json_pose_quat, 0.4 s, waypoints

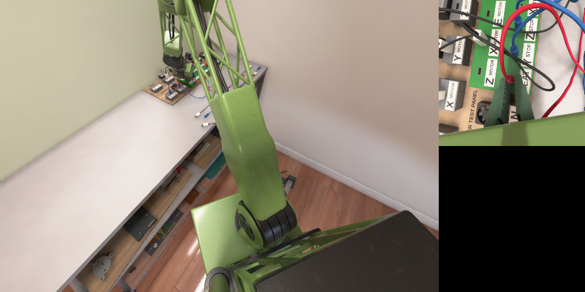R 926 44 45, 42 -28 -86, -56 -83 0, 11. Base. Head -20 55. Camera 7 171 632, 53 -19 -82, -34 -94 0
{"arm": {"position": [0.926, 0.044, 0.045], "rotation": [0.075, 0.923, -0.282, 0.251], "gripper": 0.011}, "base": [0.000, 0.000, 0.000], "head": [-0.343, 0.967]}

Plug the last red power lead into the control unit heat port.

{"arm": {"position": [0.926, 0.043, 0.044], "rotation": [0.074, 0.923, -0.282, 0.251], "gripper": 0.021}, "head": [-0.341, 0.967]}
